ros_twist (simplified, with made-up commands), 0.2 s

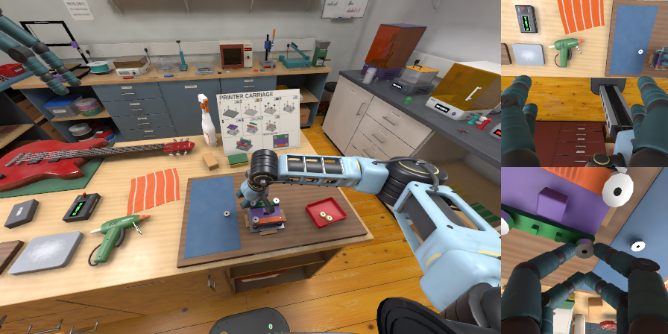R 465 -73 952, 27 10 -96, -35 94 0, 15, tips 19 -16 131, 19 16 131, -19 6 128, -19 -6 128. L 476 303 1351, 0 0 -100, 0 -100 0, 112, tips 19 66 131, 19 -66 131, -19 -66 131, -19 66 131. Base. Head -10 45. Camera 134 -14 1448, 69 -12 -71, -17 -98 0

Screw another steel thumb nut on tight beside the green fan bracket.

right_twist: {linear: {x: -0.015, y: 0.021, z: 0.017}, angular: {x: 0.00, y: 0.00, z: 1.52}}
right_gripper: {position: 0.020}
right_thumb: {thumb_x: 0.000, thumb_y: -0.038, thumb_z: 0.007}
right_index: {index_x: 0.000, index_y: 0.042, index_z: 0.011}
right_middle: {middle_x: 0.000, middle_y: 0.030, middle_z: 0.007}
right_ring: {ring_x: 0.000, ring_y: -0.034, ring_z: 0.007}
left_twist: {linear: {x: 0.000, y: 0.000, z: 0.000}, angular: {x: 0.00, y: 0.00, z: 0.00}}
left_gripper: {position: 0.112}
left_thumb: {thumb_x: 0.000, thumb_y: 0.000, thumb_z: 0.000}
left_index: {index_x: 0.000, index_y: 0.000, index_z: 0.000}
left_middle: {middle_x: 0.000, middle_y: 0.000, middle_z: 0.000}
left_ring: {ring_x: 0.000, ring_y: 0.000, ring_z: 0.000}
cmd_vel: {linear: {x: 0.000, y: 0.000}, angular: {z: 0.00}}
head: {pan: 0.00, tilt: 0.00}
